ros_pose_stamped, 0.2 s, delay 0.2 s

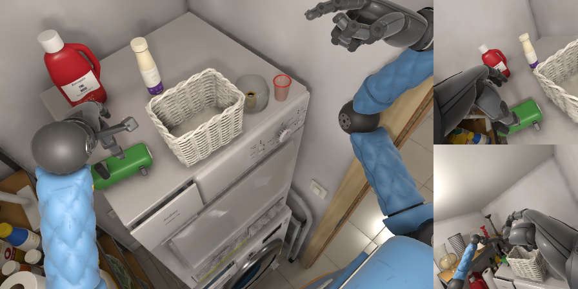R 327 -201 1989, 9 97 -22, 92 1 40, 0, tips 35 77 94, 30 110 120, 6 40 65, -13 38 60. L 593 131 1822, 17 -17 -97, -97 16 -20, 84, tips 17 4 123, 28 -97 125, 6 -97 125, -17 -97 121. Camera 137 153 2294, 49 -29 -82, -63 -77 -10
right_pose: {position: {x: 0.3265, y: -0.2006, z: 1.9892}, orientation: {x: -0.454, y: -0.636, z: -0.539, w: 0.315}}
right_gripper: {position: 0.0000}
right_thumb: {thumb_x: 0.0355, thumb_y: 0.0772, thumb_z: 0.0944}
right_index: {index_x: 0.0296, index_y: 0.1104, index_z: 0.1204}
right_middle: {middle_x: 0.0056, middle_y: 0.0399, middle_z: 0.0647}
right_ring: {ring_x: -0.0130, ring_y: 0.0378, ring_z: 0.0596}
left_pose: {position: {x: 0.5926, y: 0.1310, z: 1.8216}, orientation: {x: -0.636, y: 0.762, z: -0.123, w: 0.010}}
left_gripper: {position: 0.0840}
left_thumb: {thumb_x: 0.0170, thumb_y: 0.0036, thumb_z: 0.1234}
left_index: {index_x: 0.0282, index_y: -0.0970, index_z: 0.1248}
left_middle: {middle_x: 0.0056, middle_y: -0.0968, middle_z: 0.1245}
left_ring: {ring_x: -0.0171, ring_y: -0.0971, ring_z: 0.1210}

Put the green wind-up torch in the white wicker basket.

right_pose: {position: {x: 0.3259, y: -0.2002, z: 1.9893}, orientation: {x: -0.453, y: -0.636, z: -0.540, w: 0.315}}
right_thumb: {thumb_x: 0.0360, thumb_y: 0.0771, thumb_z: 0.0951}
right_index: {index_x: 0.0292, index_y: 0.1104, index_z: 0.1204}
right_middle: {middle_x: 0.0056, middle_y: 0.0400, middle_z: 0.0651}
right_ring: {ring_x: -0.0130, ring_y: 0.0371, ring_z: 0.0602}
left_pose: {position: {x: 0.6069, y: 0.1311, z: 1.8006}, orientation: {x: -0.627, y: 0.771, z: -0.112, w: 0.025}}
left_gripper: {position: 0.0843}
left_thumb: {thumb_x: 0.0170, thumb_y: 0.0038, thumb_z: 0.1233}
left_index: {index_x: 0.0280, index_y: -0.0963, index_z: 0.1242}
left_middle: {middle_x: 0.0056, middle_y: -0.0966, middle_z: 0.1245}
left_ring: {ring_x: -0.0176, ring_y: -0.0973, ring_z: 0.1210}
